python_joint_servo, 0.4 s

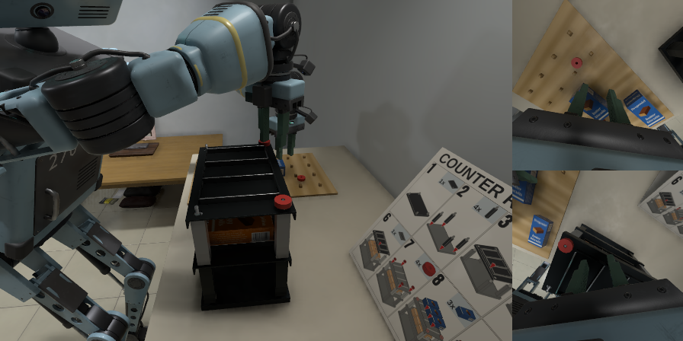R joints 125 8 -80 57 93 -105 -1, 596 -53 1090, -1 0 -100, 79 -61 -1, 35. L joints 114 24 -89 64 89 -90 -11, 631 190 941, 0 0 -100, -78 -63 0, 35. Torso joints 422. Base. Camera 602 -588 1307, -7 87 -48, 100 7 -2
right.servo_j([2.181, 0.131, -1.395, 1.003, 1.619, -1.830, -0.015])
right.gripper.move(0.035)
left.servo_j([1.984, 0.423, -1.548, 1.113, 1.545, -1.577, -0.198])
left.gripper.move(0.035)
torso.move(0.422)
base.move(0.000, 0.000, 0.000)

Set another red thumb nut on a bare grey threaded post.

right.servo_j([2.180, 0.069, -1.394, 0.959, 1.615, -1.819, -0.295])
left.servo_j([1.937, 0.449, -1.551, 1.068, 1.521, -1.535, -0.205])
